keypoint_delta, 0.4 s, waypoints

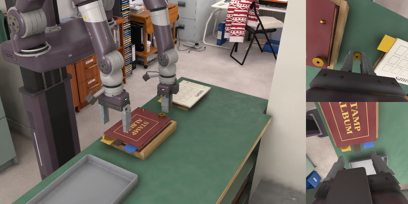R -128 614 921, 1 100 0, 84 -1 -55, 81. L 54 702 1172, 0 100 0, 41 0 91, 24. Base. Camera 747, 0 50 87, 100 1 0

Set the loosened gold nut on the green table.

R500500500 L499530500497501473505501526 B500500500
